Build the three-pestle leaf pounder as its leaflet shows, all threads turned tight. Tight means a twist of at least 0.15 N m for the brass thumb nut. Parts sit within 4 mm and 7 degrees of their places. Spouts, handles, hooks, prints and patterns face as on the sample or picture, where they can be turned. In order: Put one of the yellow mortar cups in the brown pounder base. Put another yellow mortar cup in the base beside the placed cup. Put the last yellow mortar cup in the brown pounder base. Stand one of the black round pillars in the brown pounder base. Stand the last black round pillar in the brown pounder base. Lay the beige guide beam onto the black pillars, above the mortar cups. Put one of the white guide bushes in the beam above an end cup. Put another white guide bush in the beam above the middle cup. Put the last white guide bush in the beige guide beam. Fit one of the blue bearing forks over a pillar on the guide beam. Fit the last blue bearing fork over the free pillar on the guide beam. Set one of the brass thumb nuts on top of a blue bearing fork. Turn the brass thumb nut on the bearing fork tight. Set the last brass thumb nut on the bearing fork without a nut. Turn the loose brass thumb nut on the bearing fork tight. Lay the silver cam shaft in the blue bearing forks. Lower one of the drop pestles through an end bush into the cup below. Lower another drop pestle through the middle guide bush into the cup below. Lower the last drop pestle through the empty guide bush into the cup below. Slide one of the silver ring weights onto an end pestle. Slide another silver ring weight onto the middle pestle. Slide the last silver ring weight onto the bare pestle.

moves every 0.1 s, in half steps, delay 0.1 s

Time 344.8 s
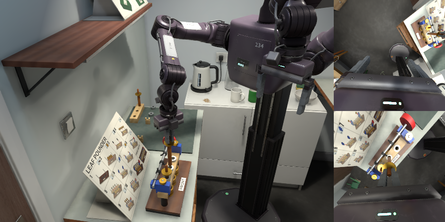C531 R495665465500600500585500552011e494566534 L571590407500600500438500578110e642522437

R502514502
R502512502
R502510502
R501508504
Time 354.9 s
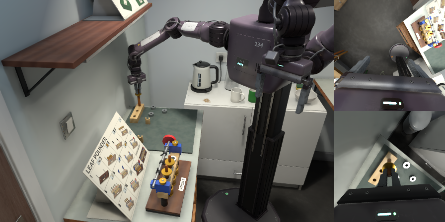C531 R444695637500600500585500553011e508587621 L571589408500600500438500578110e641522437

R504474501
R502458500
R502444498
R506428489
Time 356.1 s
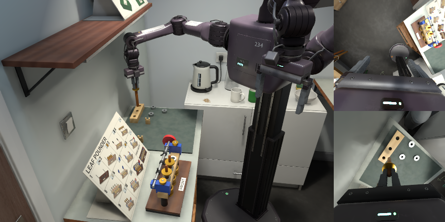C531 R445672607500600501585500553011e514585626 L570590407500600500438500578110e641522437

R520496396
R523498394
R524498394
R526498397
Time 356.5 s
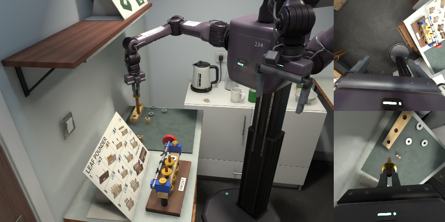C531 R449672584500600500585500553011e509585622 L571589408500600500438500578110e641522437

R528494399
R531476403
R531456409
R532444414e469480457
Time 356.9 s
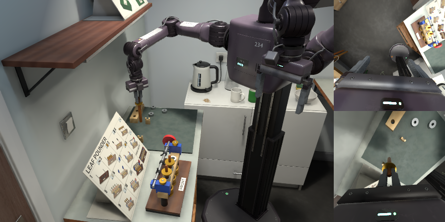C531 R454671561500600500585500552011e502584615 L570589408500600500438500578110e641522437

R534446414e468466453
R536460410e467454445
R543476407e466454435
R545484403e468458427
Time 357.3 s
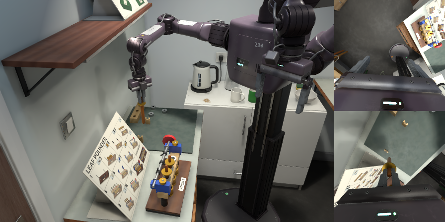C531 R461660542500600500585500553011e496577605 L571589408500600500438500578110e641523437

R549486406e472460424
R551486406e476466422
R553486408e481468417
R555488409e486468411
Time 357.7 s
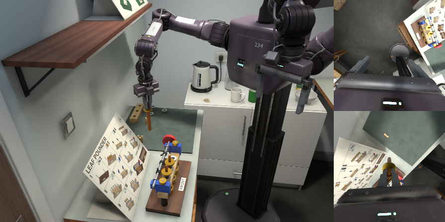C531 R471657521500600500585500552011e490569589 L571590407500600500438500578110e641523437

R557488411e490474410
R559490411
R560494413
R559500419
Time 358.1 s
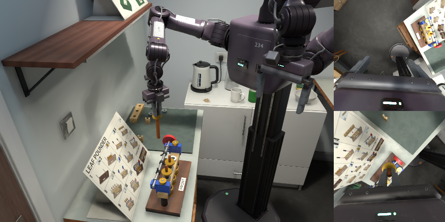C531 R483655501500600500585500552011e487563571 L571589407500600500438500578110e642522437

R554504427
R546512442e507502430
R536518458
R523522477
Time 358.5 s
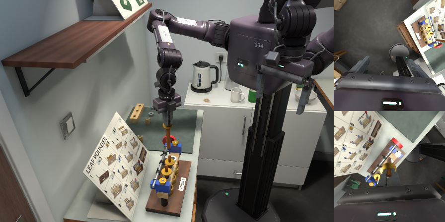C531 R495657484500600500585500553011e488563554 L571590407500600500438500578110e642522437

R512522487
R506518497
R502510500
R502504502
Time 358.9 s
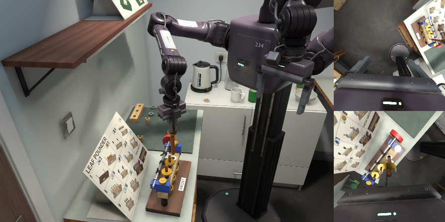C531 R499662480500600500585500553011e489566548 L571590407500600500438500578110e642522437

hold
hold
hold
hold
hold
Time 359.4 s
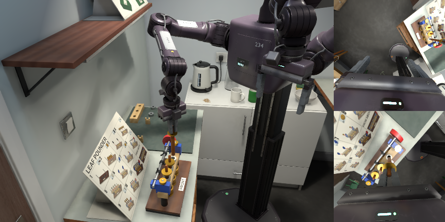C531 R499662480500600500585500553011e489566548 L571590407500600500438500578110e642522437

R497498506
hold
hold
R501500504
hold
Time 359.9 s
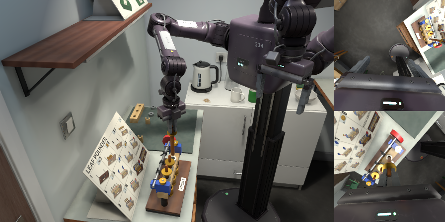C531 R498662480500600500585500553011e489566549 L571590407500600500438500578110e642522437

hold
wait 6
R500506502
R500514500
R502518500
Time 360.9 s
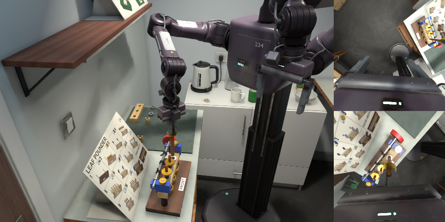C531 R498664480500600500585500553011e488567549 L571589407500600500438500578110e642522437

R502518502
R501516504
R501512504
R502510502
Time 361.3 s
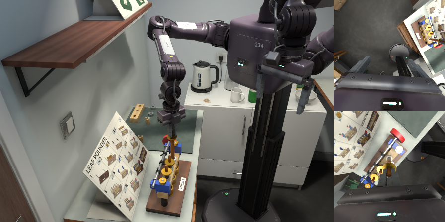C531 R498668480500600500585500553011e488569548 L571590407500600500438500578110e642522437

R502508502
R502504502
hold
hold
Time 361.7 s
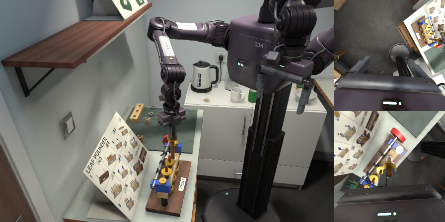C531 R498670480500600500585500553011e488570547 L571589407500600500438500578110e642522437

R502508502
R502522502
R502544502
R500560502e503528478
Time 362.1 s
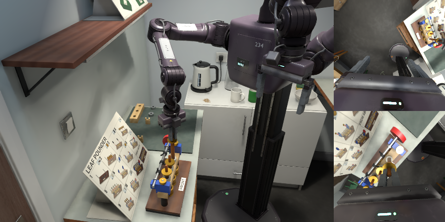C531 R498673480500600500585500553011e488572546 L571589407500600500438500578110e642522437

R501564504
R502556502
R501542504
R501528504
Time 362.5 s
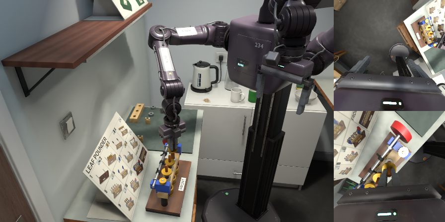C531 R498687480500600500585500553011e488578543 L571590407500600500438500578110e642523437

R501518504
R502512502
hold
hold
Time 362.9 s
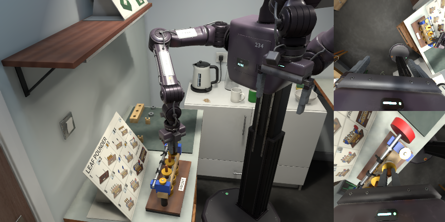C531 R498691480500600500585500553011e488582542 L571589407500600500438500578110e642523437

hold
R499500504500500500512
hold
hold
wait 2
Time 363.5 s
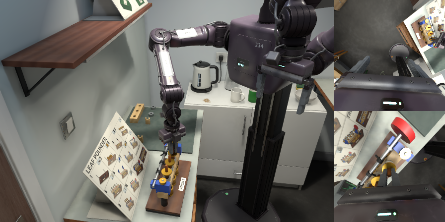C531 R498691480500600500585500553013e488582542 L571589407500600500438500578110e642523437

R502498502
hold
hold
hold
R502488502500500500533
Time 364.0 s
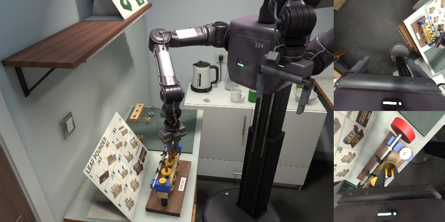C531 R498691480500600500585500553023e488582542 L571590407500600500438500578110e642523437

R501474504
R499452506
R498438514
R489452549e492466545
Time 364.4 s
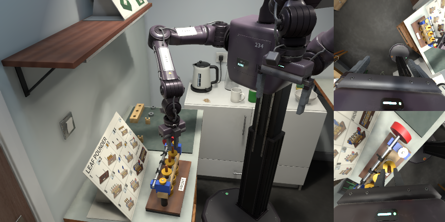C531 R498683480500600500585500553025e488579544 L571590407500600500438500578110e642523437

R480474586
R476490604
R475502608
R475506608
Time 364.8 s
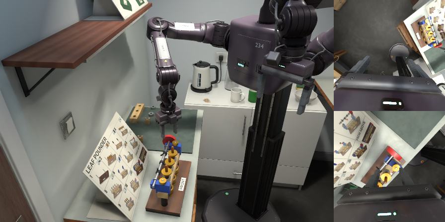C531 R494678498500600500585500553056e485573560 L571589407500600500438500578110e642523437

R476508606e506518604
R476514602e512526603
R478522600e521532598
R478526600e528532591
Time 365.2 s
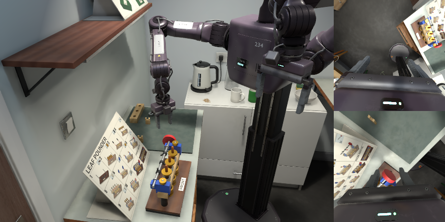C531 R488681521500600500585500553056e487577584 L571589408500600500438500578110e642522437

R476528600e536532592
R476530600e539528584
R478532602
R479530598
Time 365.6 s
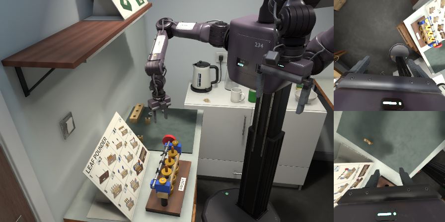C531 R482688543500600500585500553056e495584605 L571589408500600500438500578110e642523437

R479532596
R479532598
R477532598
R479534598
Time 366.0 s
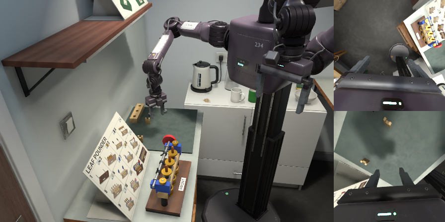C531 R477695565500600500585500553056e506586619 L571589408500600500438500578110e641522437

R479534596
R479534596500500502500
R479534596
R479534596
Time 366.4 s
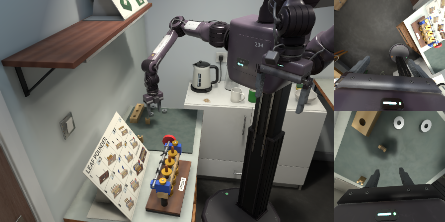C531 R472703586500600500585500553056e514587626 L571589408500600500438500578110e641522437

R479536594
R480534590
R481532582
R485528569
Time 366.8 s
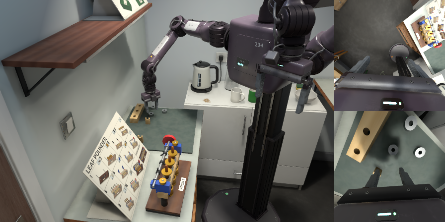C531 R467712607500600500585500553056e515587626 L571589408500600500438500578110e641523437

R489522553
R493518535
R499518520
R501516510
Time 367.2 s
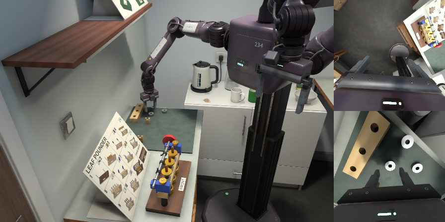C531 R464717618500600500585500553056e511588624 L571589408500600500438500578110e641523437

R501510504
hold
hold
R502498500
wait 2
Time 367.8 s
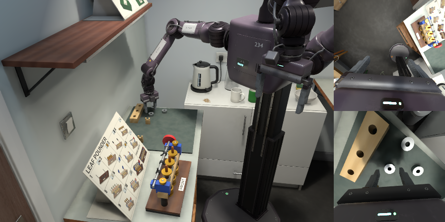C531 R464720619500600500585500553056e509589622 L571589408500600500438500578110e641523437

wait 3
R505496497
hold
R504498499
hold
hold
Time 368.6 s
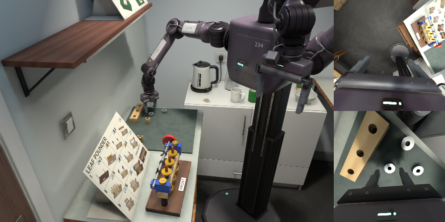C531 R464719618500600500585500553056e509589622 L571589408500600500438500578110e641523437

R504508499
R504520499
R502526498
R504528501
